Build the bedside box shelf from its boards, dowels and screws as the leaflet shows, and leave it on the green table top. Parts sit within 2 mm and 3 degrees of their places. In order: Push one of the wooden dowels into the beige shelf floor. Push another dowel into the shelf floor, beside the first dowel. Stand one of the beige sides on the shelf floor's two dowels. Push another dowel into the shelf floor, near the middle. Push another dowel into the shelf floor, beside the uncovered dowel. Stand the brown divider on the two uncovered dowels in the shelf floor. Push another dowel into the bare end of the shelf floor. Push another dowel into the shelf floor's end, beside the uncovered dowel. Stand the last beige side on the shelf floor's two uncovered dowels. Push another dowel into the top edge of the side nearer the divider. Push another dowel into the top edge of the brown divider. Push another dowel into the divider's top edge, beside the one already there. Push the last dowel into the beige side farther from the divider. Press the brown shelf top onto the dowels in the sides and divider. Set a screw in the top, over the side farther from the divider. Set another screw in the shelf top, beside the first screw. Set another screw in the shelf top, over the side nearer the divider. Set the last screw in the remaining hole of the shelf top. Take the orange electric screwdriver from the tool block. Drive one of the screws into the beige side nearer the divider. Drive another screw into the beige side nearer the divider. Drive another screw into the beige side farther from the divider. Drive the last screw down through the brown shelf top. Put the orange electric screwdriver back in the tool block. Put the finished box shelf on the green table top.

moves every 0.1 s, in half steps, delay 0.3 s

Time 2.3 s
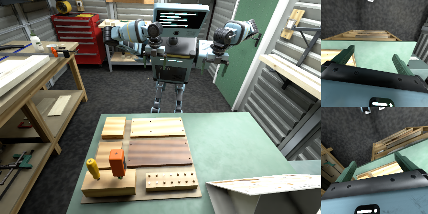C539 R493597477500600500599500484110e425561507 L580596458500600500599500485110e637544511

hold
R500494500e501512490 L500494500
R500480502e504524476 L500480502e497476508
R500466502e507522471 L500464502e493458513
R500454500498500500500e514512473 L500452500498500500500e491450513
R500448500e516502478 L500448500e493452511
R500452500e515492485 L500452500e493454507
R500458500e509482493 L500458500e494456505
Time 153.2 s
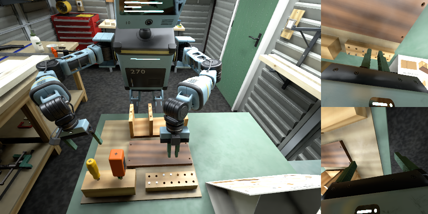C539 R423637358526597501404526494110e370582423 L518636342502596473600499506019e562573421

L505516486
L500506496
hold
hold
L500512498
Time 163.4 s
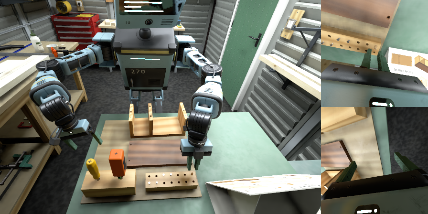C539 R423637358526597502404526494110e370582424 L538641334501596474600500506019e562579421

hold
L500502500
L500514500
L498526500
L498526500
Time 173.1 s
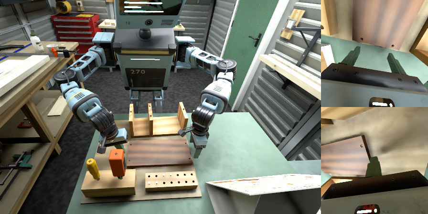C539 R460652361526597502404526494000e392590414 L546652366500600500494500600080e584576429

R514506501 L484506499
R516500501 L482500500
R516500503 L484500499
R516500503 L482500500
R520500502 L478500498
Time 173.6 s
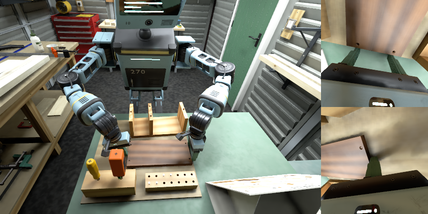C539 R463657361526597502404526494000e395593414 L543657366500600500493500600080e582579429

R522500502
hold
hold
R524500504 L474500498
R526500504 L472500499
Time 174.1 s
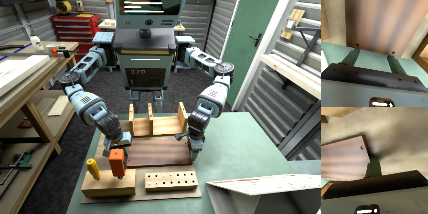C539 R463657361523597501403523495000e396592413 L543657366502600500493500600080e581579428

hold
hold
R526484504500498476500 L472484499
R528466503502496458500 L472464499e496476498
R528442503502496440500 L472438501499500506500
R531424505505496425500 L472424503
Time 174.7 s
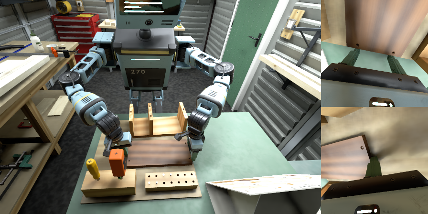C539 R463657361523597501403523495000e396592413 L543657366503600500493500600080e581579428

R531412505509496421500 L472414503499500506500
R530408503515498424500 L472410503
R531408505532502431500 L474410502498500504500
R531410513550506437500 L475412508498500504500
R530424537565508448500 L475424532499498506500
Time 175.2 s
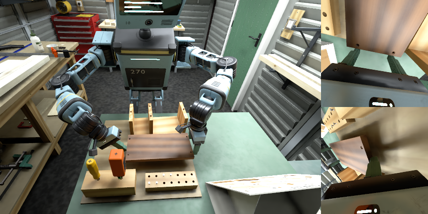C539 R463643360566575505425566496000e382599420 L543643366502600501492500600080e583571429

R530440562575510461500 L475442559e531462529
R529460574580510475500 L476462570499500506500
R527474574581508483500 L476476568498500504500
R526484560567504490500 L477488554
R526486542546500496500 L477490534499502506500
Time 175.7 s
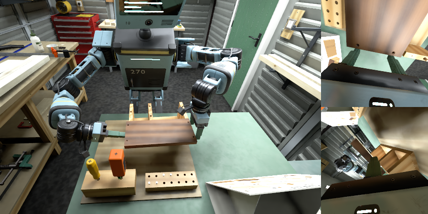C539 R464624366594529521465584541000e379608424 L543623373503600501489500599080e588561434

R526490526524498498500 L477492516
hold
L476496500
R525496510502498500500
hold
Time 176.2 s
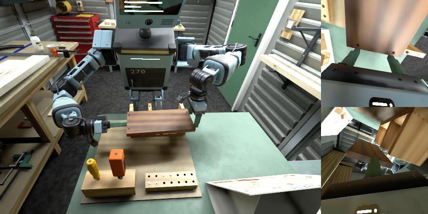C539 R465620377596511524474556579000e372612430 L543620385503600501486500599080e594558440

L478494500
R525496514 L478494502
R523496534e490500505 L476494522
R521496558e472500521 L474494547
R520496585 L472494571
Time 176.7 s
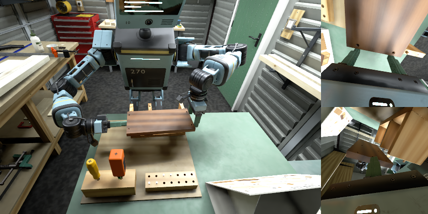C539 R465620378596511524474555579000e372611430 L542620386503600501486499599080e595558440

R519494597500500498500 L473494583499506506500
R519494597 L473494581499506506500e525490530
R518496587 L473496573
R520502564 L475502553
R522506542502498498500 L477506530
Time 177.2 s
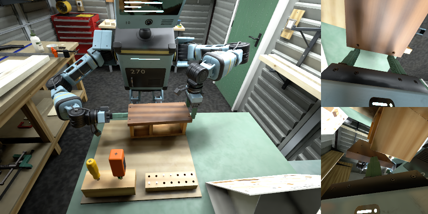C539 R463620394597511523475555580000e362611438 L541620401503600501487500599080e601558446

R524506526 L477506514
R524506518 L478504506499504506500
R525504514 L478504504
R525502512 L480504504
R525502510 L480504502
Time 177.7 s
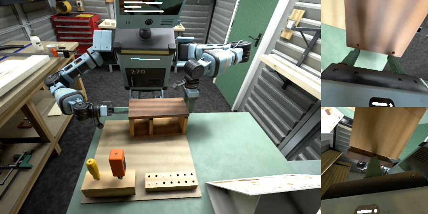C539 R462622405597510523475555580000e355611446 L540622412503600501488500599080e604558451

R525506510 L480506500
R525506508 L480508500
R525506508 L480508500
R525508508 L480508500
hold
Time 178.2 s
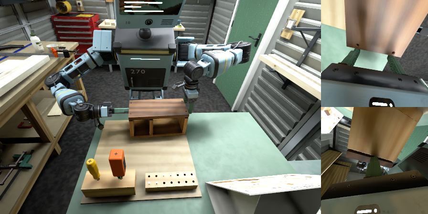C539 R462624405597510523475555580000e355612447 L540623412503600500488500599080e605559451

R525506508
hold
R523506508 L482506500
R507506505 L494506501
R492506505498498504500 L504506502
